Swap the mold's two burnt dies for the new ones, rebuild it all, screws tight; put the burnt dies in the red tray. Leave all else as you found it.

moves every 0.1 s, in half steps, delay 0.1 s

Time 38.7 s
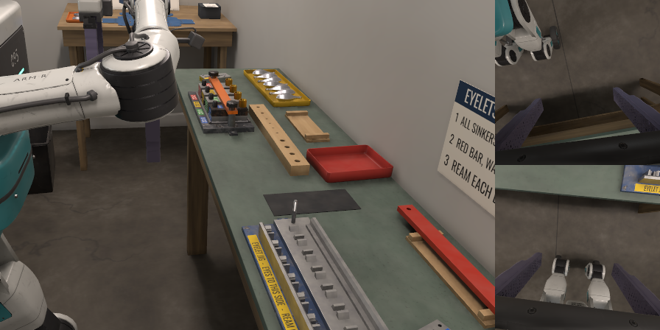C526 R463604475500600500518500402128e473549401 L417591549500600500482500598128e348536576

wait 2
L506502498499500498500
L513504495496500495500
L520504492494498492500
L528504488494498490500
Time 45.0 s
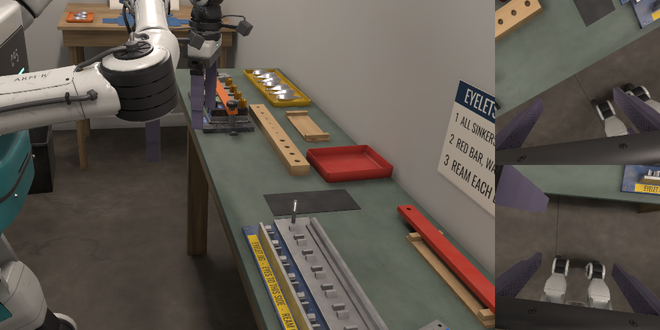C526 R463604475500600500518500402128e473549402 L485603513500600500487500401128e422515549

L502502504 B520501539
B527501551
L499500503 B532502560
R501502502 B535502567
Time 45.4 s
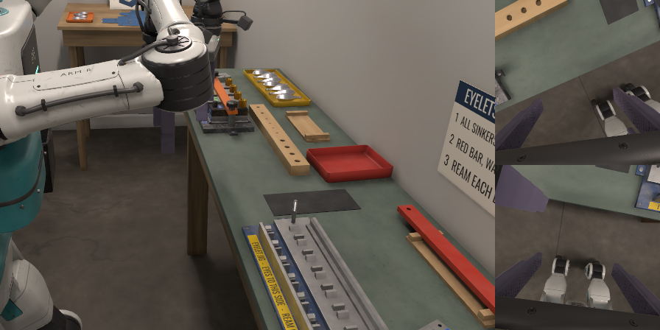C526 R467604487500600500529500404128e486549415 L484603527500600500499500400128e418515556

R499500503 L499500503 B536502571
B537503572
B537503571
B535502567
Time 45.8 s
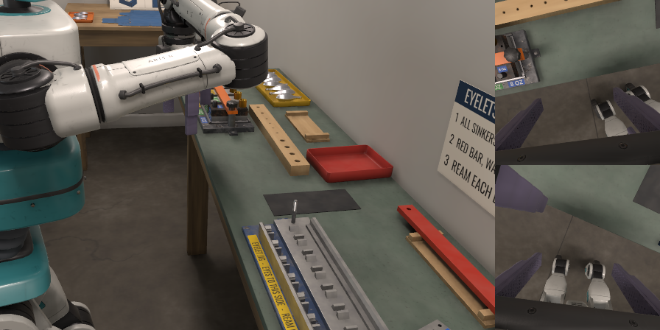C526 R472604511500600500549500413128e505549445 L480603554500600499520499402128e408515568

B531502560
B526501551
L499500498 B520501540
L501500497 B513501527
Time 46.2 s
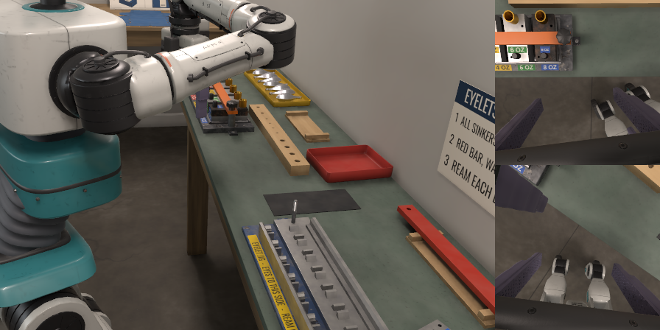C526 R471605533500600500565500424128e517549474 L471603577500600499538499408128e399515576

B506500513
R501500497 L501498497
hold
hold
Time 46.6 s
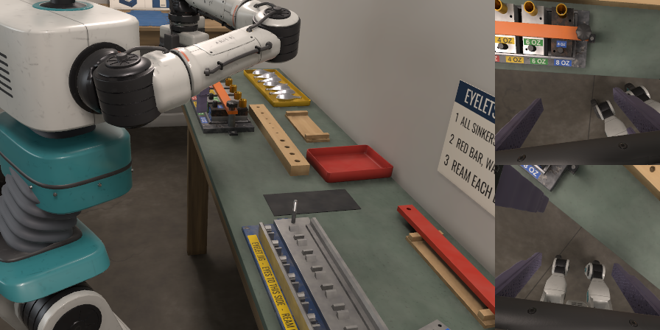C526 R471605538500600500569500427128e519549482 L468603582500600499543499410128e396515578

hold
hold
hold
R521502472500508500460 L521508519500498500460e519524514
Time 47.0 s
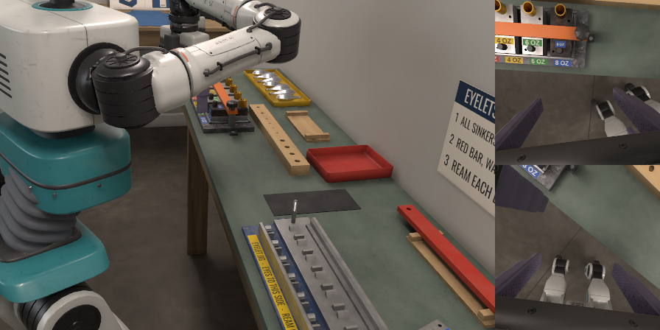C526 R471605538500600500569500427128e519549481 L469603582500600500543499410128e396515578

R543504441500518500460 L546520542500496500460e539552525
R564506415500526500460 L564532554500494500460e555572527
R576508397498532501500 L568536558500492500500e565572516
R579506389498534501500 L553536549e556552505
